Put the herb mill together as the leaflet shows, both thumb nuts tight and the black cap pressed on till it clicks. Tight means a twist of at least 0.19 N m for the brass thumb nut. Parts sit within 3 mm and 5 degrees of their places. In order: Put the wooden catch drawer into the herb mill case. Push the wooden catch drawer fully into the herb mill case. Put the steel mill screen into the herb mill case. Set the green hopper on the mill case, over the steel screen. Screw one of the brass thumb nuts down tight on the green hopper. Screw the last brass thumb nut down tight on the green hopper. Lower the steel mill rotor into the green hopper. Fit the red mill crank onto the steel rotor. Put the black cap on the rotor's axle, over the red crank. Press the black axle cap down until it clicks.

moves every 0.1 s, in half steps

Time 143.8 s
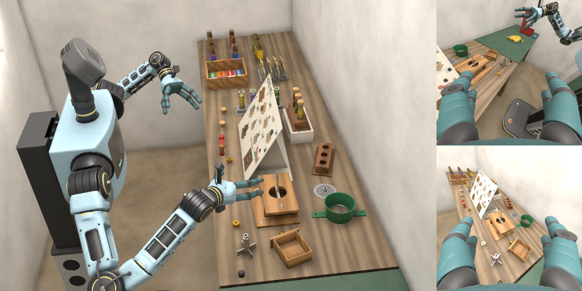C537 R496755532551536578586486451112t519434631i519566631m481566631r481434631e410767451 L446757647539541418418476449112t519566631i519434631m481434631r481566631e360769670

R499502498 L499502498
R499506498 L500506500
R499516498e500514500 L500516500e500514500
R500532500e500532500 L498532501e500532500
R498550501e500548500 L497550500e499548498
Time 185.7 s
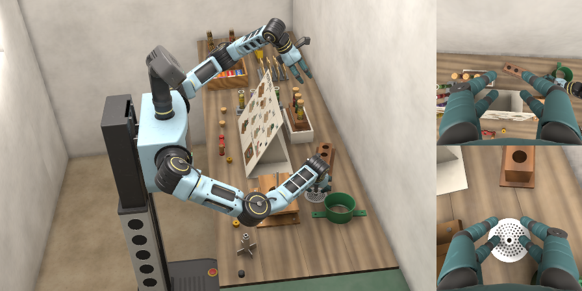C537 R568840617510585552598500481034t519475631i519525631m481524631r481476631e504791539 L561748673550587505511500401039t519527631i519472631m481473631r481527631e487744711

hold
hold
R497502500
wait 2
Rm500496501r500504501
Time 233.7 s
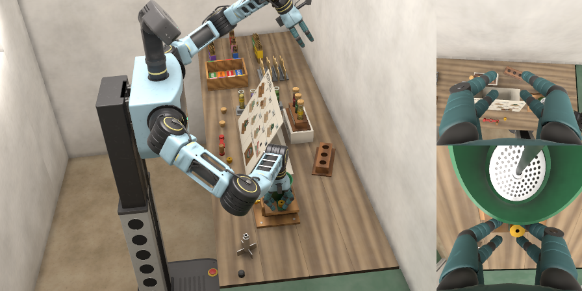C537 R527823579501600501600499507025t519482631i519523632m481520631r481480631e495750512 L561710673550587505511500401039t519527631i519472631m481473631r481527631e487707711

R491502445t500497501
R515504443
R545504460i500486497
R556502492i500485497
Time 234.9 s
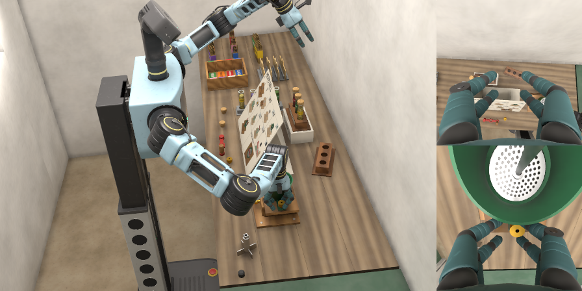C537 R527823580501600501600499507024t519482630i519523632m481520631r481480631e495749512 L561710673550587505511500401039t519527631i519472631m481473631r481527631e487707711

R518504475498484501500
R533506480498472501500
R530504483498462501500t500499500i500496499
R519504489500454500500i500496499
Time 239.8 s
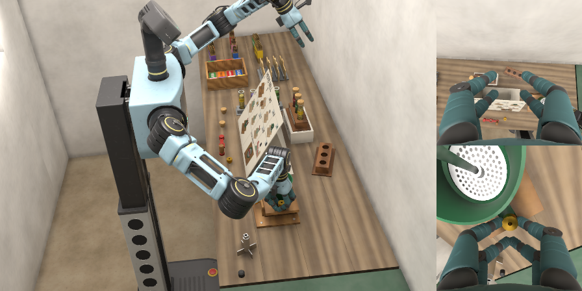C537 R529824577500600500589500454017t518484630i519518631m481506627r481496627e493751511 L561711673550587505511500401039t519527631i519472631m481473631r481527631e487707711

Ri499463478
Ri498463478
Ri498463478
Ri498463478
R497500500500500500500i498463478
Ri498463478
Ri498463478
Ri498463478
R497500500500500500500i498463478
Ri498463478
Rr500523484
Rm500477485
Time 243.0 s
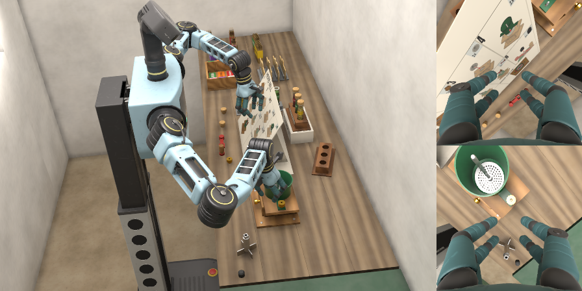C537 R521802571513598516576500436036t518474631i519526631m481526631r481474631e480741494 L510790677516598494426508433039t519527631i519472631m481473631r481527631e448727734

L433622507509538514500
L426618504509538514500
L420614504509538514500
L413608502509536514500
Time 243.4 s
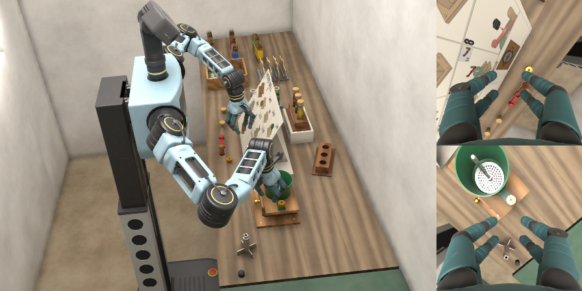C537 R521802571513598516576500436036t518474631i519526631m481526631r481474631e480741494 L498809678507600496413504451039t519527631i519472631m481473631r481527631e446730734

L410602502509534514500
L418596498506530511500
L433588498506524508500
L456576497504516505500e513522494
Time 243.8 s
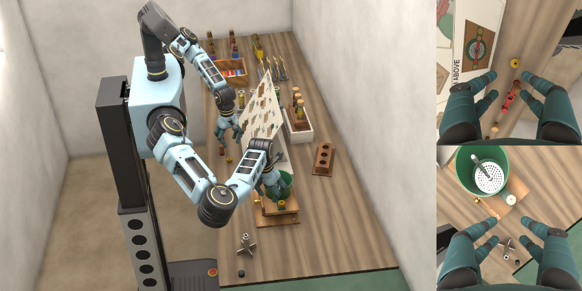C537 R521802571513598516576500436036t518474631i519526631m481526631r481474631e480741494 L485825678501600500406501466039t519527631i519472631m481473631r481527631e445735734

L476558499
L492536499
hold
hold
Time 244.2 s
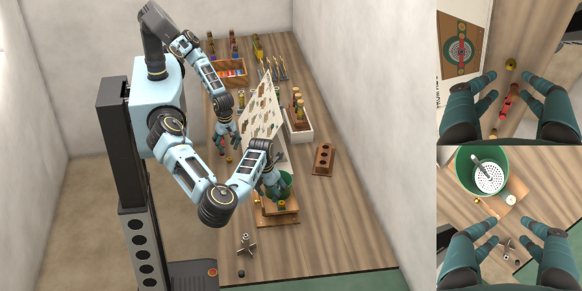C537 R521802571513598516576500436036t518474631i519526631m481526631r481474631e480741494 L484831678500600500405500468039t519527631i519472631m481473631r481527631e447737733

hold
L499504498
L498518494
L496534493
L496550493
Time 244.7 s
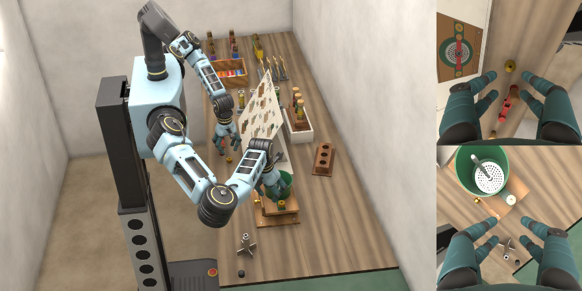C537 R521802571513598516576500436036t518474631i519526631m481526631r481474631e480741494 L484832677500600500405500468039t519527631i519472631m481473631r481527631e448739732

L496556495
L497554497
L499546498500498500500
L499530498
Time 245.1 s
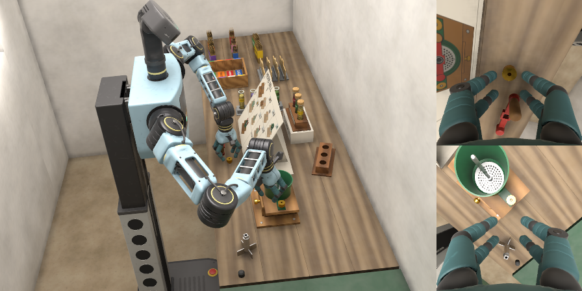C537 R521802571513598516576500436036t518474631i519526631m481526631r481474631e480741494 L483841676500600500405500468039t519527631i519472631m481473631r481527631e451743730

L497516500
hold
hold
hold
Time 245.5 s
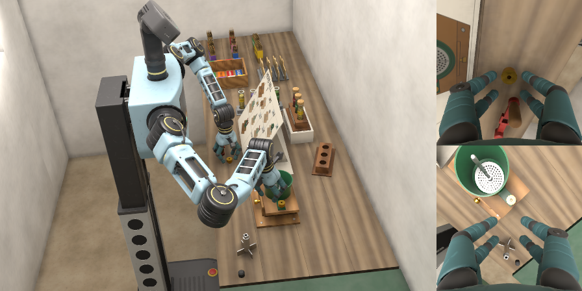C537 R521802571513598516576500436036t518474631i519526631m481526631r481474631e480741494 L483843676500600500406500467039t519527631i519472631m481473631r481527631e451744730

Lt500494500i500507500m500506500r500494500
Lt500488500i500513500m500512500r500488500
Lt500493500i500507500m500506500r500494500
L500502500500502500500t500496499i500507498m500507498r500493498
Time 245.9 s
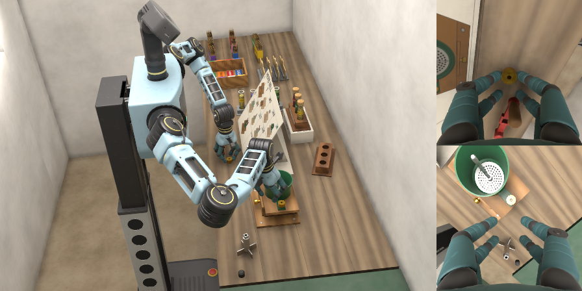C537 R521802571513598516576500436036t518474631i519526631m481526631r481474631e480741494 L483843676500600500406500467023t519519631i519480632m481481631r481519631e451744730

Lt500493498i500512496m500512496r500488496
Lt500490496i500517494m500516494r500484494
Lt500490496i500515494
Lt500489496i500516494m500509497r500491497
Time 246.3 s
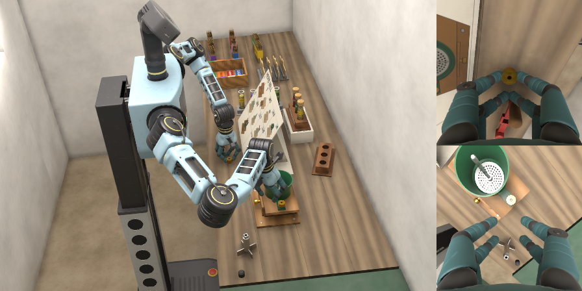C537 R521802571513598516576500436036t518474631i519526631m481526631r481474631e480741494 L483843676500600500405500468019t519517630i519483631m481494627r481506627e451744730

Lm500505498r500495498
L497498500
L499480498
L501460494500498500500
L509440477
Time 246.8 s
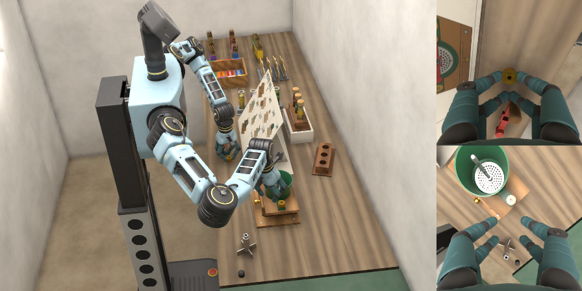C537 R521802571513598516576500436036t518474631i519526631m481526631r481474631e480741494 L483841676500600500405500468019t519517630i519483631m481494627r481506627e451743730

L520430455
L531428428500496500500
L541432409
L547436396500496500500
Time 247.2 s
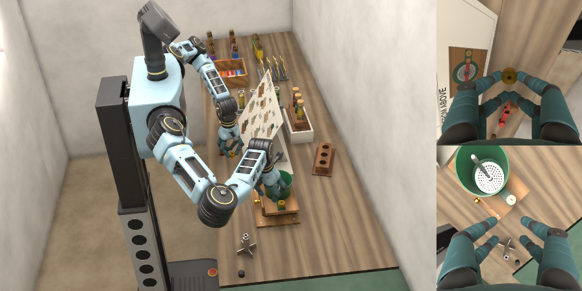C537 R521802571513598516576500436036t518474631i519526631m481526631r481474631e480741494 L488829666500600500406500466019t519517630i519483631m481494627r481506627e456744729

L548438392500496500500
L547440391500494500500
L547440391e595528429
L549438389499494498500e595520421
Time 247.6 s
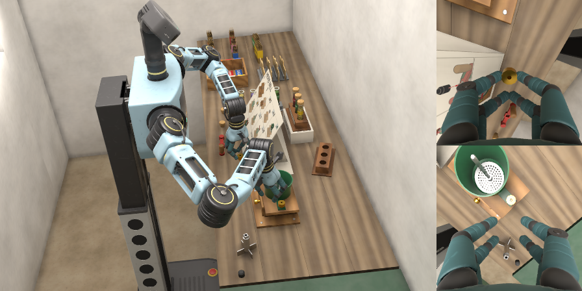C537 R521802571513598516576500436036t518474631i519526631m481526631r481474631e480741494 L496819649500600500407500463019t519517630i519483631m481494627r481506627e470750719

L551440393
L564444402499494498500
L581454419500492500500
L603470448500488500500
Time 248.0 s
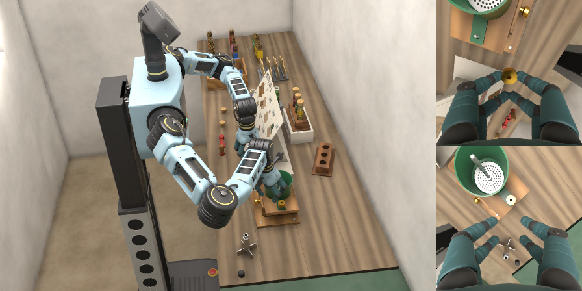C537 R521802571513598516576500436036t518474631i519526631m481526631r481474631e480741494 L507809633500600500408500460019t519517630i519483631m481494627r481506627e484752705

L610490476497488500500
L594522495499488498500
L566550505
L535560505
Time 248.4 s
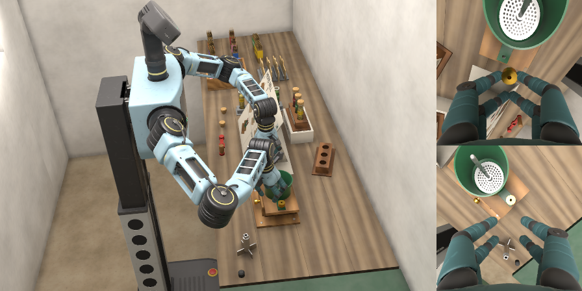C537 R521802571513598516576500436036t518474631i519526631m481526631r481474631e480741494 L522811629499600500411499454019t519517630i519483631m481494627r481506627e490751698

L514556504
L503538503
L498520501499500498500
hold
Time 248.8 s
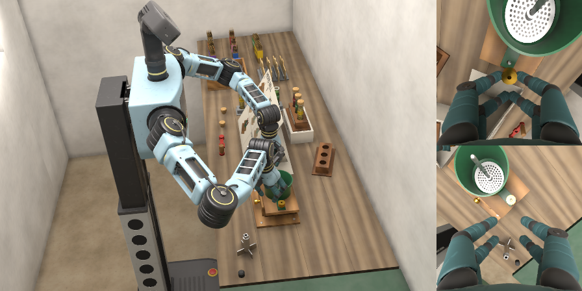C537 R521802571513598516576500436036t518474631i519526631m481526631r481474631e480741494 L524817630500600500411500454019t519517630i519483631m481494627r481506627e489753697

hold
L498502501
hold
L499502498
L501502494
L502502490502500499500
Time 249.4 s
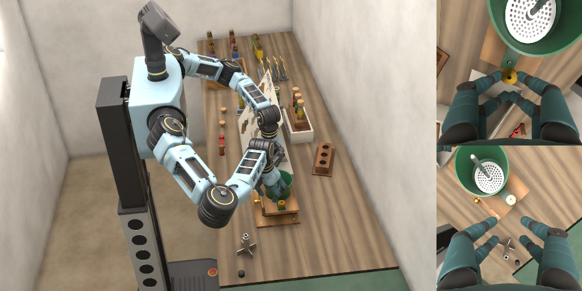C537 R521802571513598516576500436036t518474631i519526631m481526631r481474631e480741494 L525818629500600500411500454019t519517630i519483631m481494627r481506627e489754697

L505504488
L505504488
L505506488502500499500
L501508492
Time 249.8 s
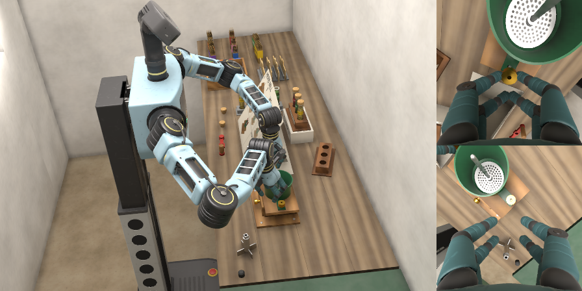C537 R521802571513598516576500436036t518474631i519526631m481526631r481474631e480741494 L526818627500600501411501454019t519517630i519483631m481494627r481506627e490754694

L499510496
L499512498
L500512500
L498512501
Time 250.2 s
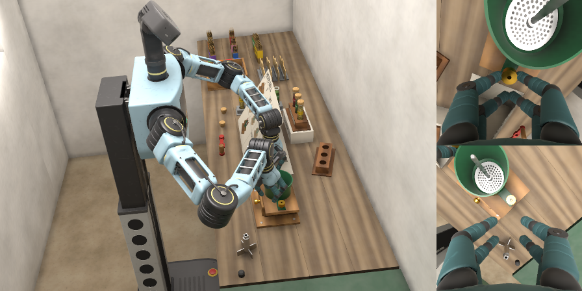C537 R521802571513598516576500436036t518474631i519526631m481526631r481474631e480741494 L526820627500600501411501454019t519517630i519483631m481494627r481506627e491754693

L498512501
L498514501
L498514501
L498514501
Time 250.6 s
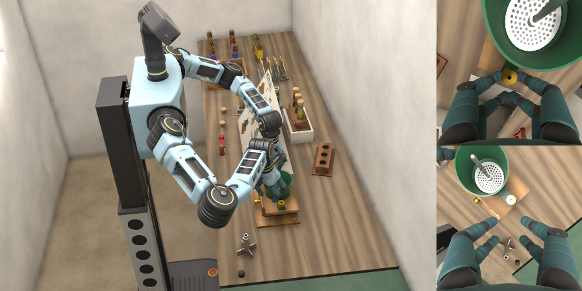C537 R521802571513598516576500436036t518474631i519526631m481526631r481474631e480741494 L526822627500600501411501454019t519517630i519483631m481494627r481506627e490755693

L498512501499502498500
L501510502499514498500
L498500501500500500500
hold
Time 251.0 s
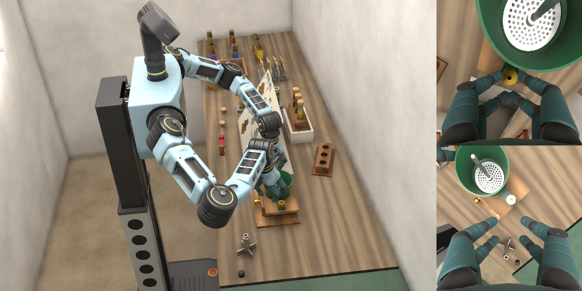C537 R521802571513598516576500436036t518474631i519526631m481526631r481474631e480741494 L526823627501600500410501457019t519517630i519483631m481494627r481506627e490755693

hold
hold
hold
hold
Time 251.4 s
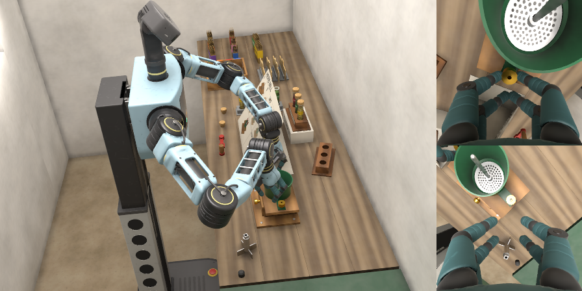C537 R521802571513598516576500436036t518474631i519526631m481526631r481474631e480741494 L526823627500600501411501454019t518517630i519483631m481494627r481506627e490755693

L501502502500514500500
L503502503500528500500
L504502502500538500500
L504502502500542500500
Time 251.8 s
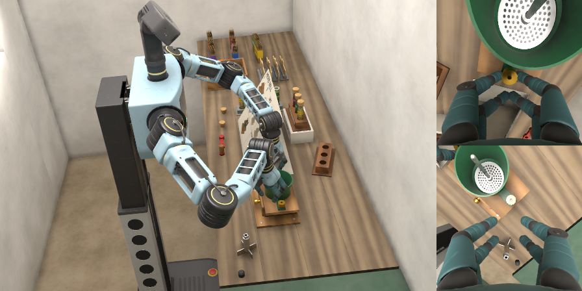C537 R521802571513598516576500436036t518474631i519526631m481526631r481474631e480741494 L527823627501600501405501468019t519518630i519483631m481494627r481506627e491754693

L506502501500544500500
L506502501500542500500
L503500500500530500500
L503500500
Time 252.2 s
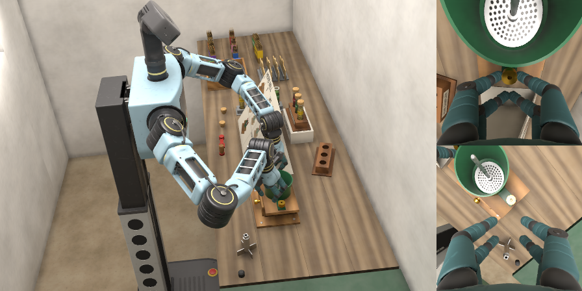C537 R521802571513598516576500436036t518474631i519526631m481526631r481474631e480741494 L527823627501600501401501489019t519518630i519483631m481494627r481506627e492753693

hold
L500502500
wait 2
Lt500495498i500508497m500503499r500497499
L502502499500502500500t500501500i500500501m500499500r500499500
L513504500500514500500t500502500i500498500m500498500r500502500
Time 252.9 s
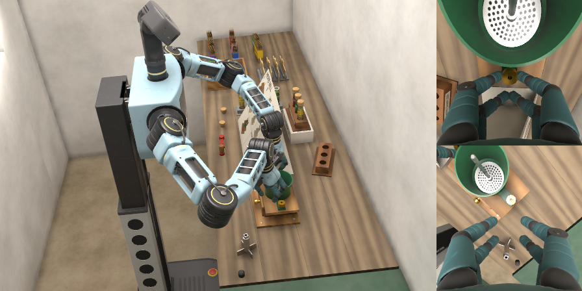C537 R521802571513598516576500436036t518474631i519526631m481526631r481474631e480741494 L528823627501600501400501490020t519518630i519483631m481493627r481506627e492753693

L524508504498524501500i500497500m500498500r500502500
L524508519500524500500i500498500r500502500
L514506535500514500500i500499500
L487506537
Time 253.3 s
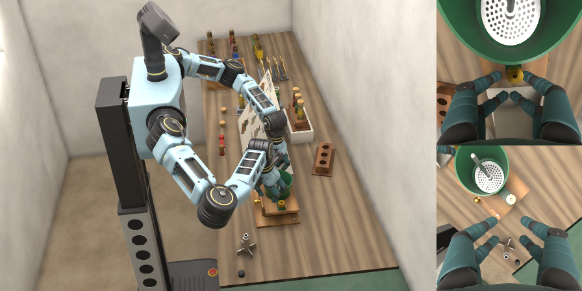C537 R521802570513598516576500436036t518474631i519526631m481526631r481474631e480741494 L530823629500600500400500503030t519526631i519480631m481491628r481509628e492752693

L462504523t500493499
L458502493t500494499
L469500466t500498500m500493502r500507502
L485502450m500491503r500509503
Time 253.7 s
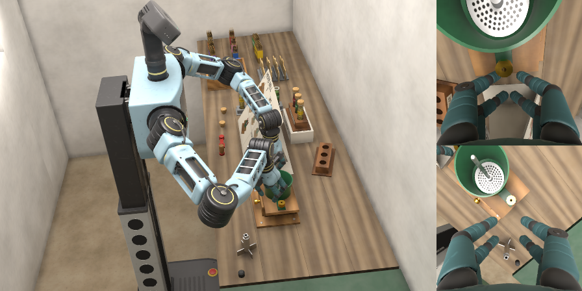C537 R521802571513598516576500436036t518474631i519526631m481526631r481474631e480741494 L526823630501600501400501502026t519519630i519477632m481490628r481510628e491752696

L495502444t500501500r500508502
L517502458i500507498
L537500479t500501500i500509498
L539500509i500504499m500498500
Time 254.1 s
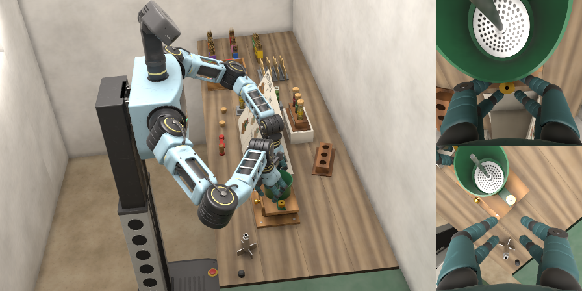C537 R521802570513598516576500436036t518474631i519526631m481526631r481474631e480741494 L528824623500600501400500503024t519520630i519480631m481483630r481518630e493753689

L525502534i500501500m500498500r500502500
L515502550i500499501r500502501
L508500556t499498500m500498501
L481502549t499493499i500499500
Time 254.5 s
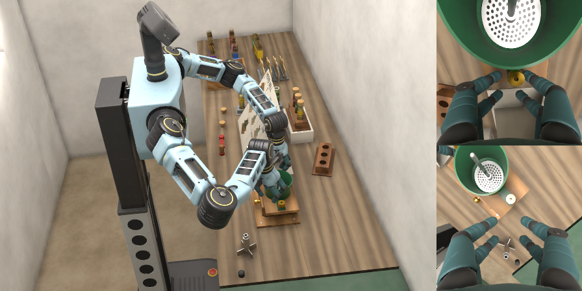C537 R521802570513598516576500436036t518474631i519526631m481526631r481474631e480741494 L531823627500600500400500503031t520528632i519480631m481481630r481519630e493752692

L451502528t499490498
L445502494t499491499
L461500465t500499500
L480500451
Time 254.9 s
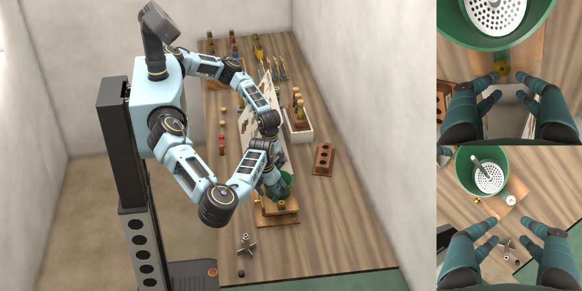C537 R521802571513598516576500436036t518474631i519526631m481526631r481474631e480741494 L525823631501600501400501502024t518518631i519478631m481480631r481520631e490752696

L494502443i500505499
L524502454t500502500i500511498
L553502477t500501500i500514498
L555500506i500508499
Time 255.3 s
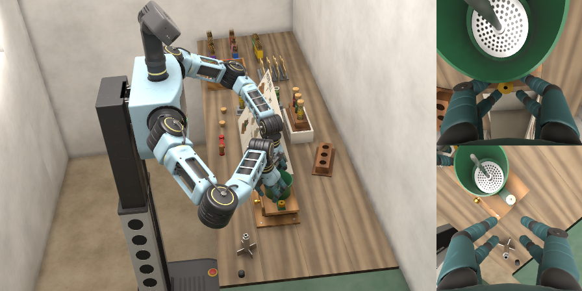C537 R521802570513598516576500436036t518474631i519526631m481526631r481474631e480741494 L528823623500600501400500502025t519520631i519479631m481480631r481520631e494753689

L535502533i500502500e496500511
L515502550i500498500
L503502560
L474502553t499491499
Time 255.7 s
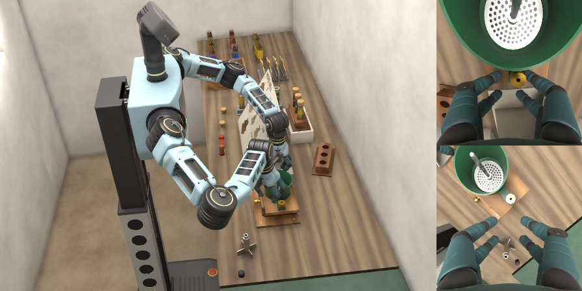C537 R521802570513598516576500436036t518474631i519526631m481526631r481474631e480741494 L531823628500600500400500503034t520530633i519480631m481480631r481520631e493752692

L447504531t498487498
L444504495t499489498
L459502466t500498499
L479500450t500502500
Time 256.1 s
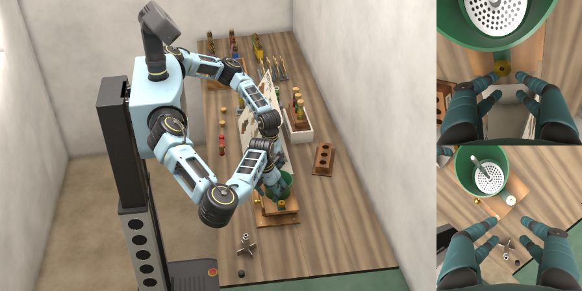C537 R521802571513598516577500436036t518474631i519526631m481526631r481474631e480741494 L525824631501600501400501502026t518517630i519475632m481480631r481520631e490753696

L492500444
L524502454i500511499
L553500477i500514498
L555500506i500509498
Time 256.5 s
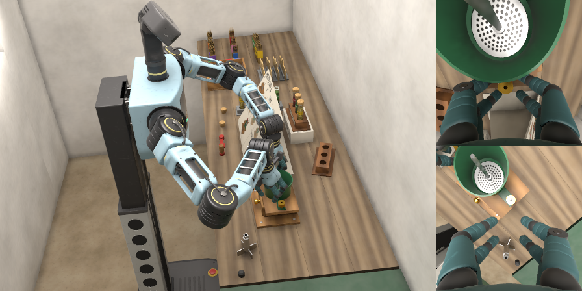C537 R521802570513598516576500436036t518474631i519526631m481526631r481474631e480741494 L528824623500600501400500502025t518520631i519479631m481480631r481520631e493753689

L535500533i500502499
L515502550i500498500
L503502560
L474504553t499491499
